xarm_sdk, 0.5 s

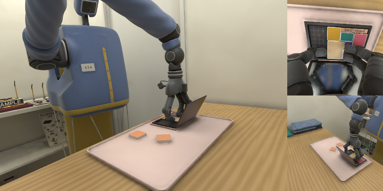R 556 176 20, -1 1 -100, -22 97 2, 47, tips 0 -35 159, 15 34 160, -15 34 160. Camera 1055 -328 260, -81 55 -18, 57 82 -7
arm.set_servo_cartesian([555.6, 175.6, 20.4, 179.0, -0.5, -167.0])
arm.set_gripper_position(263)
arm.move_thumb(0.0, -35.4, 159.1)
arm.move_index(15.2, 34.3, 159.9)
arm.move_middle(-15.2, 34.1, 160.2)

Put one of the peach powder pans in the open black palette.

arm.set_servo_cartesian([556.4, 144.6, 46.2, 179.6, -0.4, -167.6])
arm.set_gripper_position(276)
arm.move_thumb(0.0, -36.4, 159.1)
arm.move_index(15.2, 35.3, 159.9)
arm.move_middle(-15.2, 35.1, 159.7)
